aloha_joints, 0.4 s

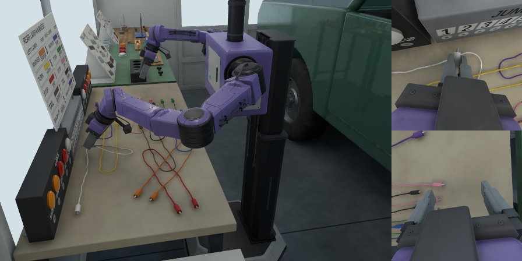R joints 106 110 82 136 -72 -92 54, 400 -410 121, 42 0 -91, 0 -100 0, 94. L joints 75 47 100 101 -100 -74 58, 613 149 48, 52 -19 -83, -35 -94 0, 13. Torso joints 713. Base. Camera 423 1214 626, -16 -87 -46, -98 18 0
[1.302, 0.825, 1.740, 1.768, -1.739, -1.289, 1.017, 0.13, 1.854, 1.920, 1.439, 2.365, -1.257, -1.598, 0.938, 1.00, 0.713, 0.000, 0.000, 0.000]

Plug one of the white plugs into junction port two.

[1.369, 0.666, 1.685, 1.685, -1.736, -1.528, 1.479, 0.00, 1.854, 1.920, 1.439, 2.367, -1.256, -1.599, 0.940, 1.00, 0.713, 0.000, 0.000, 0.000]
